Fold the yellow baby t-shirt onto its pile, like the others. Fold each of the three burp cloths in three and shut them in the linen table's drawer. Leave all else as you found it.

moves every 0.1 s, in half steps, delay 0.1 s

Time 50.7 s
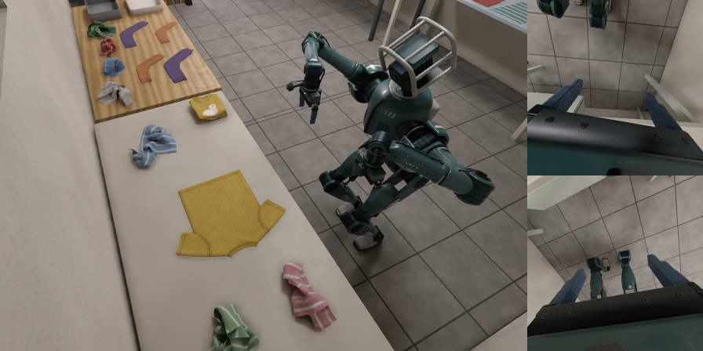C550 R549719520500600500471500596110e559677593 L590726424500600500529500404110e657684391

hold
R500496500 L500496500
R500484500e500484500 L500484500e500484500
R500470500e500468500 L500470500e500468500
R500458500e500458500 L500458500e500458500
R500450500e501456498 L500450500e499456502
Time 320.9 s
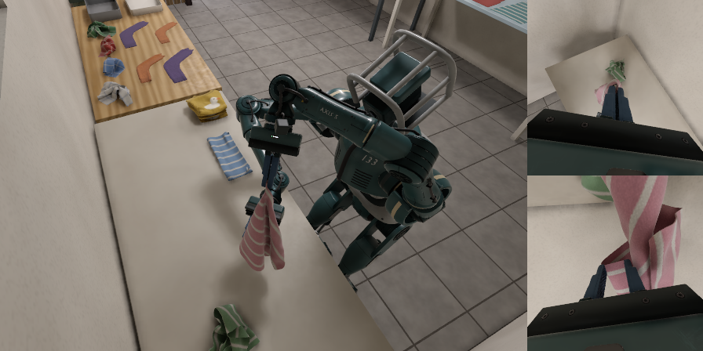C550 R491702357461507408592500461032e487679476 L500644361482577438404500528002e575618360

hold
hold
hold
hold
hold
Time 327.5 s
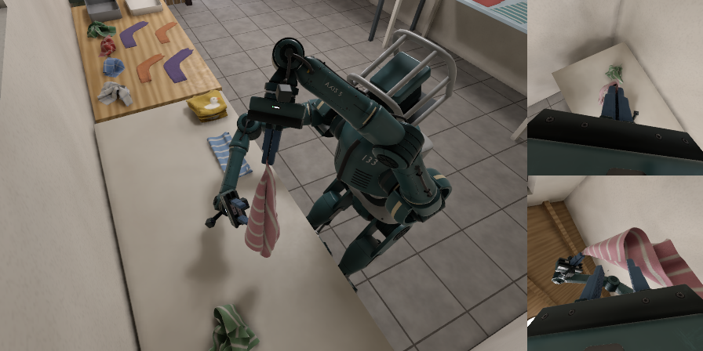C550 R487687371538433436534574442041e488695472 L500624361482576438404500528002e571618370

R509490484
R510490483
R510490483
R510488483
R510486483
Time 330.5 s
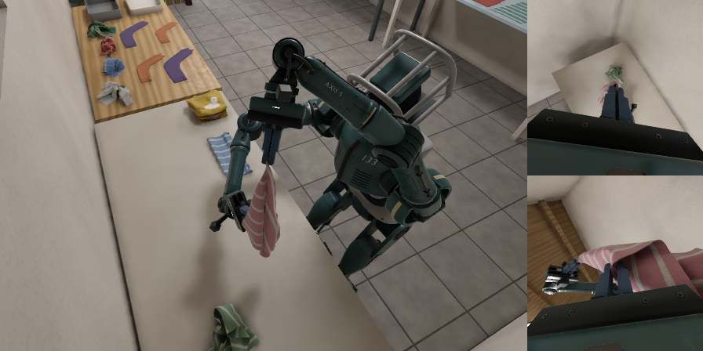C550 R493674361538433436534574443009e488689466 L500624361482577438404500528002e571618370

R499500502500500500495
R499500502500500500495
hold
hold
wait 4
R495504507504500498500 L497504500501498506500
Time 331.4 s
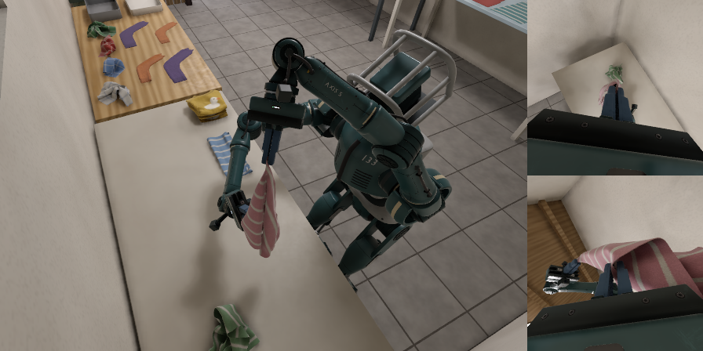C550 R493674361538433436534574443009e488689466 L500624361482576438404500528002e571619370

R491508513508500496500 L496510499502498511500
R487510518509498494500 L497514500505496513500e521490481
R486510520510498493500 L497514500507496515500
R487510522513498492500 L494514501507496515500
R483510524513496492500 L494516501508496513500
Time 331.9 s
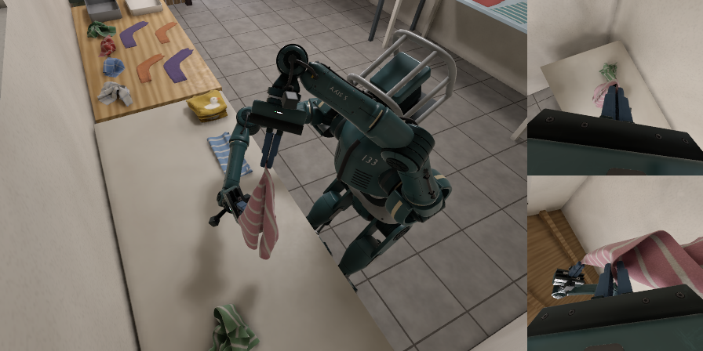C550 R490677365535437431539577449009e487688471 L499627361475576440404489525002e575617366

R483508524514496490500 L494516501508496513500
R483508524514496490500 L493516500511498513500
R482508526516498492500 L493516500511498513500
R480508528517498490500 L492518501512496514500
R479506529517496490500 L490520503514496512500
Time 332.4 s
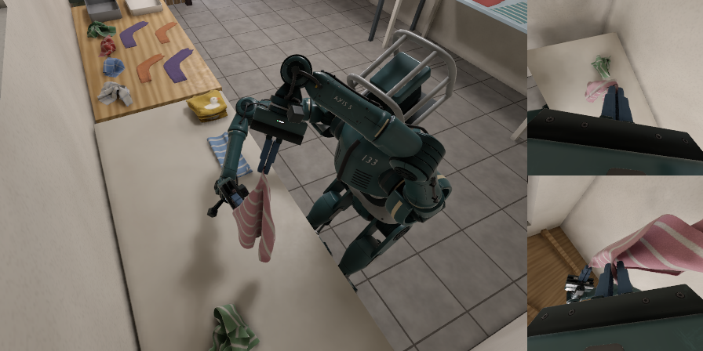C550 R485679372532444424547579461009e487684481 L497631361468578446405475521002e577617360

R479506529517496490500 L492520501514498512500
R481504531518496488500 L492520501514498512500
R480502532518496488500 L492520501516498512500
R478502531518496488500 L490520503517498510500
R478502531519496487500e507468532 L490520503517498510500e507504480
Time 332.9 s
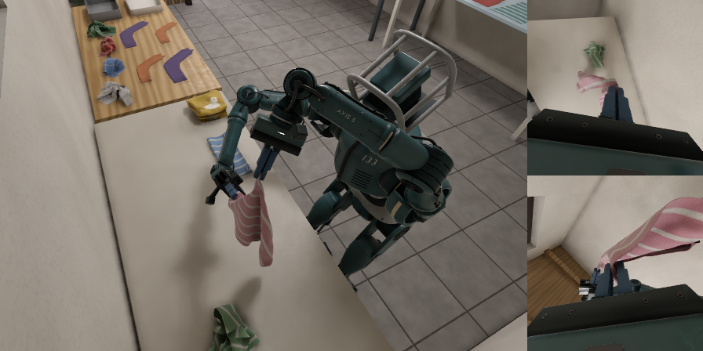C550 R480680380529454416557579476009e488679491 L495637362460581457408462514002e579618353

R478500531521496488500 L489520505516498509500e507504480
R479500534521496488500 L489520505519498508500e503508478
R477500533521496488500 L488522504520500507500
R477498533521496488500 L486522502520500507500
R478494531521496488500e512478531 L488520504520498507500
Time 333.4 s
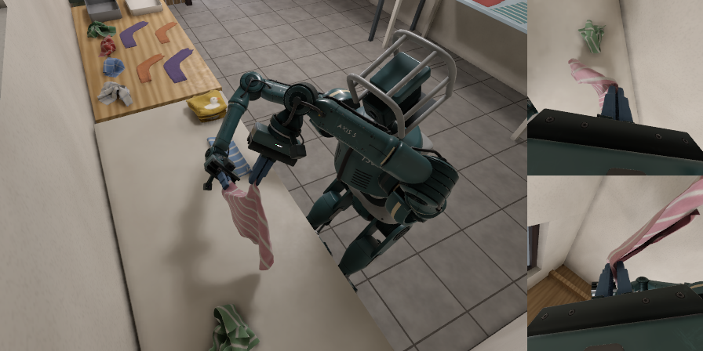C550 R474680389528467410567574493009e490670500 L492643363455584470411454506002e580620347

R480494532519496487500e512486531 L489520505521498505500
R478494531519496487500e513482526 L488520506521500505500
R478494531522496486500 L487520505522500503500
R478492531521496488500 L487520505522500503500
R478492531521496488500e511478515 L487520505522498503500
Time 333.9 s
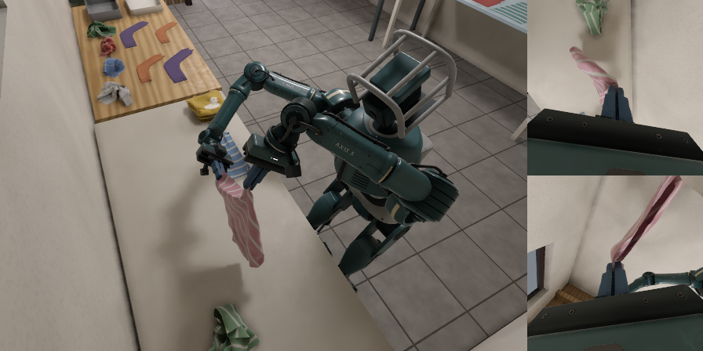C550 R468678398528482406575565510002e494664507 L489648364451586487413450496002e580624340

R479490529521496488500e511484515 L485522507522498501500
R479490529521496488500e510482510 L487520508523498499500
R480490528519496487500 L487520508523498499500
R483486527519496487500 L487518508523498499500
R483486527521496488500 L485518507523498499500
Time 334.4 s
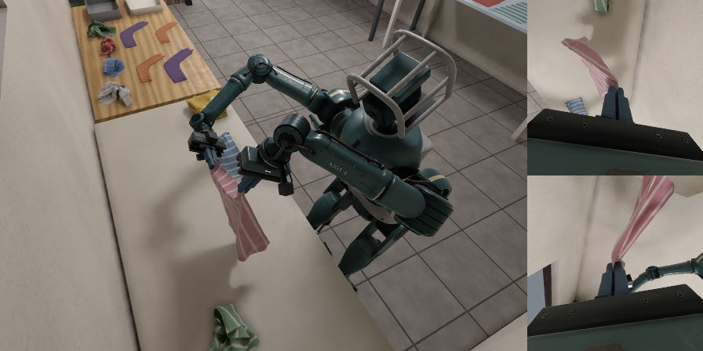C550 R463676406530496405582552524002e497659510 L485654366451587504414452484002e577629335

R483486524521496488500 L485516507522498496500
R483486524518496488500 L487516508522498496500
R484486523518496488500 L487518508521498495500
R485484521517496490500 L487516508521498495500e487514494
R486484520517496490500e499496494 L489514509522498493500e488514496
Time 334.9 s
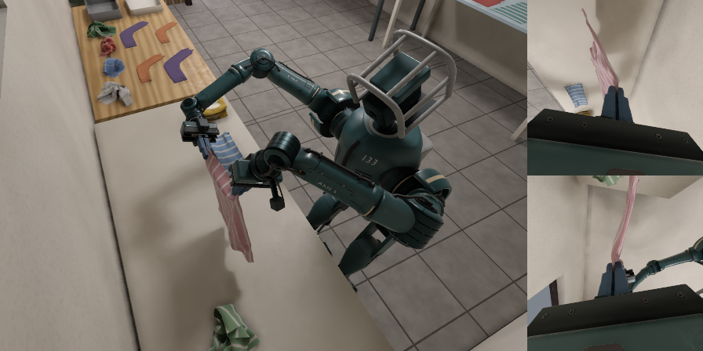C550 R458672413534510406586538535002e499652508 L481658368454586521413460473002e574635332

R486484520515498489500 L487514508522496493500
R486486520515498489500 L487512508520496492500
R488484516514496490500 L489510509519496491500
R488484516513496492500 L490510507519496491500
R490486515512498494500 L490510507519496491500
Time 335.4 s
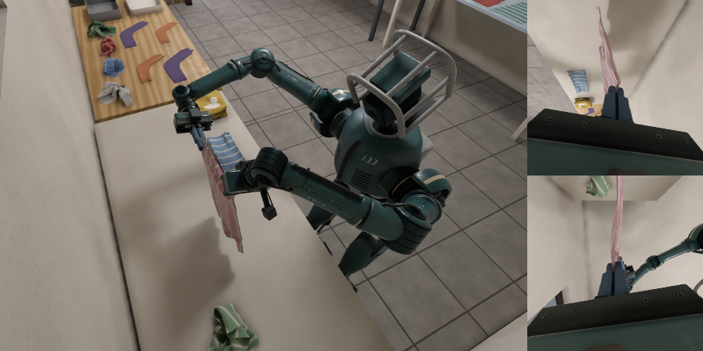C550 R455668418538519410588524542002e499650505 L478662371459584536411472464002e569639331

R490486515512498494500 L491508506516496492500
R491486513512498494500 L491506506514498490500
R493486510509498494500 L492506504514498490500
R495492507505500496500 L496504502509498494500
L500500500
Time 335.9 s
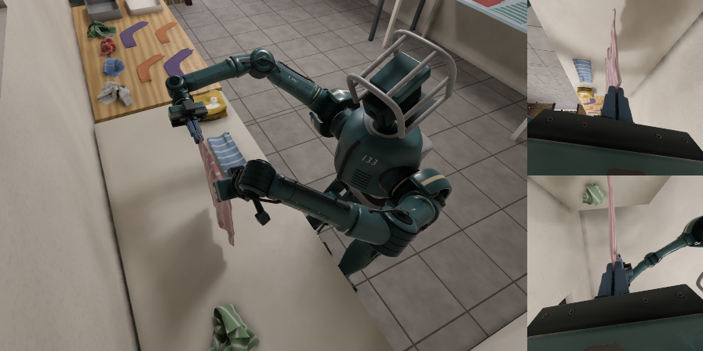C550 R453664421541526412588515545002e498648501 L475664372465581547410485458002e565644332

R500498503
hold
hold
hold
hold
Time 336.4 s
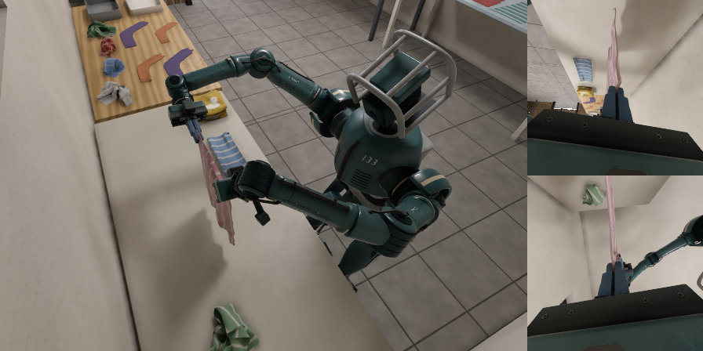C550 R453664421541526412588514545002e498648501 L476664373465581547410486458002e564644332

hold
hold
hold
hold
hold
